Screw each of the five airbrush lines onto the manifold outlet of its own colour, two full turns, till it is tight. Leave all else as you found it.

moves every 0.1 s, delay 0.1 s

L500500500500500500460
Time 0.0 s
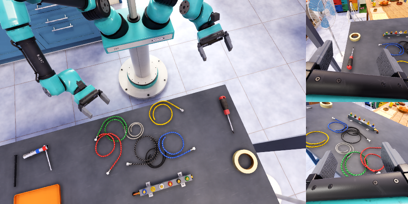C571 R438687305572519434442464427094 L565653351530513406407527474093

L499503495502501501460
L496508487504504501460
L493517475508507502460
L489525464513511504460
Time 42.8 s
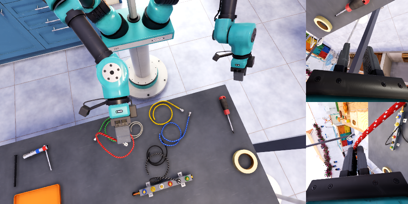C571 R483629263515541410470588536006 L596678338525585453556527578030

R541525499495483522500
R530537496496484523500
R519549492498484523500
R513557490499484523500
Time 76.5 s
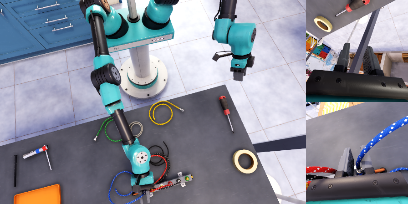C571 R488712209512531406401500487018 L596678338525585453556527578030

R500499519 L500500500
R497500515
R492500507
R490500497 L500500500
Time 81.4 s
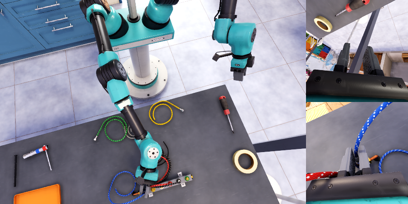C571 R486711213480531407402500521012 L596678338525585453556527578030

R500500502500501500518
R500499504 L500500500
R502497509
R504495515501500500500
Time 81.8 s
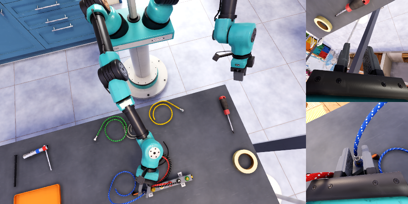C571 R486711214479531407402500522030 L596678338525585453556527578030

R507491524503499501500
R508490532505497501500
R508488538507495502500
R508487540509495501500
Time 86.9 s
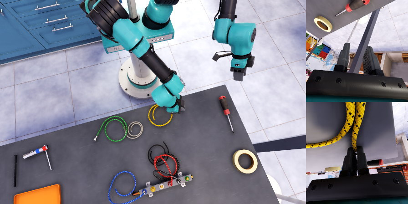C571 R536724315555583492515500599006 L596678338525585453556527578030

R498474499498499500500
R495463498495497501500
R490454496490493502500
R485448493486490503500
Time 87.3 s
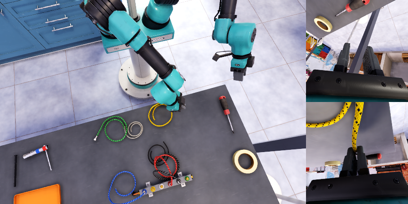C571 R533708314555583488510508599006 L596678338525585453556527578030

R482444493484490503500
R480441492482489503500
R480442491481489503500
R481441491480489503500
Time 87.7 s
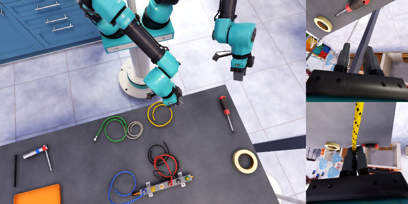C571 R526686311554581477495531595006 L596678338525585453556527578030

R482441492480490504500
R483441492480490504500
R483440491479491503500
R484440491479492503500
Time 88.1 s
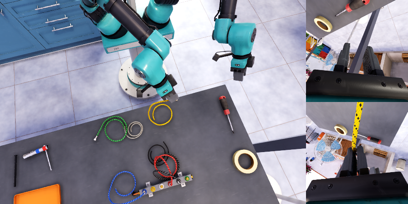C571 R518660308554575461478557579006 L596678338525585453556527578030

R484439492479492504500
R484439491479492504500
R484441490480494504500
R482446487480495505500
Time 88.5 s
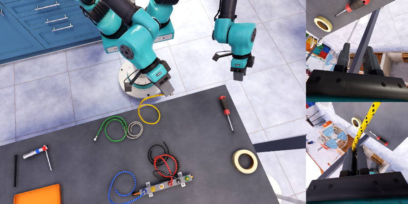C571 R511633304555563445466577554006 L596678338525585453556527578030

R478459477481497507500
R474474466483499508500
R470490456485500510500
R466501450487501511500
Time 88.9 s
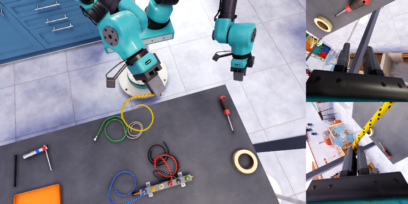C571 R500617293550553432454583531006 L596678338525585453556527578030

R466507447488502512500
R466509447489502513500
R471517452490501514500
R478528459492499516500
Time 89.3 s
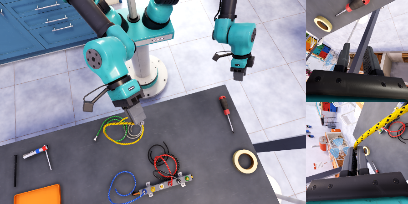C571 R485621270539549422439577518006 L596678338525585453556527578030

R488542469494496517500
R496553477496494518500
R501558482498492519500
R504561484499491519500
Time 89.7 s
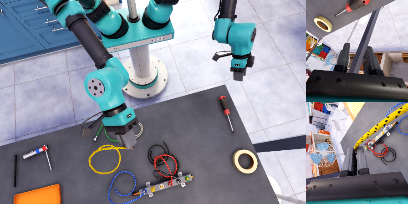C571 R481640258530552420419558507006 L596678338525585453556527578030

R504560485499491517500
R504561484499490516500
R504559485498490516500
R504559485498490515500
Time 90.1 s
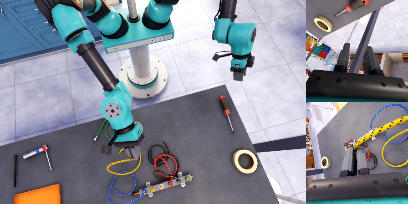C571 R483670250526559424405531492006 L596678338525585453556527578030

R505558482497490514500
R507554478496490514500
R510549472495490513500
R512541467493492511500
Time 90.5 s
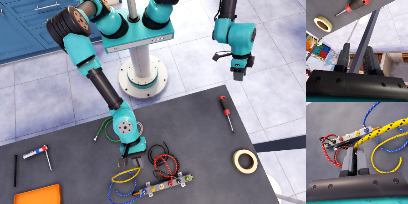C571 R486694240525561425403510476006 L596678338525585453556527578030

R511531469493494507500
R510523473495496504500
R506513481
R504507490
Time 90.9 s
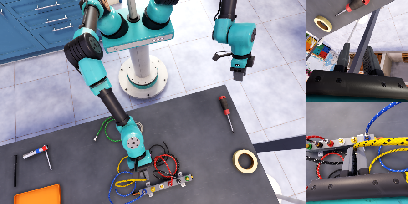C571 R490705229525558422405500470006 L596678338525585453556527578030

R502501496
hold
R500499499
hold
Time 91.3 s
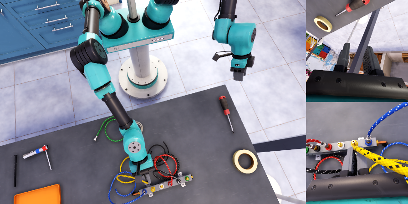C571 R490706228525557422405500470006 L596678338525585453556527578030

hold
R502500496
R505501492
R509504488
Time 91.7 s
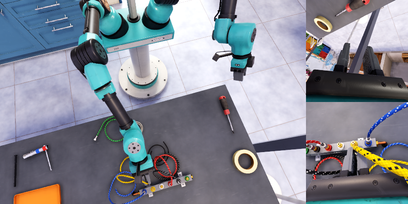C571 R491706226525557422405501470006 L596678338525585453556527578030

R510506484499501501500
R510508486
R509507490500500500500
R505506494
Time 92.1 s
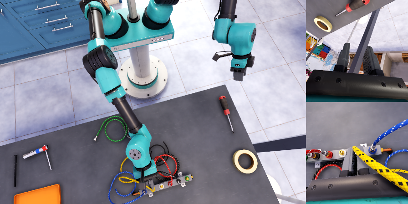C571 R495709220525557422405500470006 L596678338525585453556527578030

R502505497
hold
R501501500
hold
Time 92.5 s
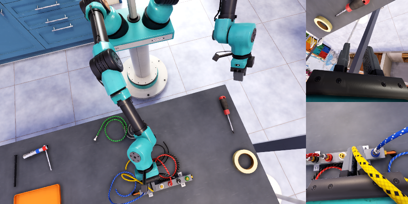C571 R496711219525557422405500470006 L596678338525585453556527578030

hold
R500500500
R500501500
R500502500
R500504500
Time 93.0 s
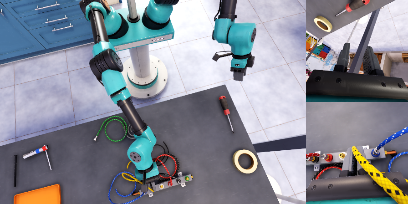C571 R496711219525557422405500470006 L596678338525585453556527578030

R500504500
R500504500
R500505500
R500505500501502500500
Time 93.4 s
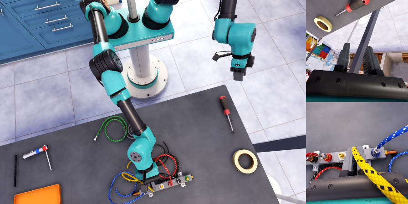C571 R496712219525557421405500470006 L596678338525585453556527578030

R500506500501506500500
R501505500500506501500
hold
R501505500501501500500
